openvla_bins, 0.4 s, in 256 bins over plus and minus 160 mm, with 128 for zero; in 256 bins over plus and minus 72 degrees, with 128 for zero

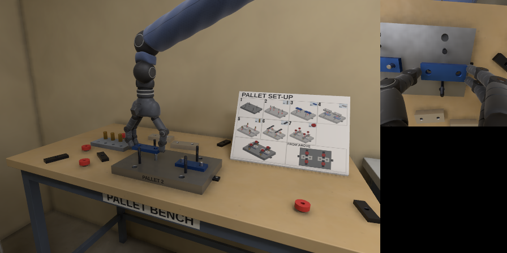R -160 67 867, -2 96 26, -92 -12 38, 102, tips 0 -63 177, 15 62 178, -15 62 178. Base. Camera 1239, 1 -97 -26

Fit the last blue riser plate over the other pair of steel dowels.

128 133 129 128 128 128 146 128 128 128 128 128 128 128 128 128 128 128 128
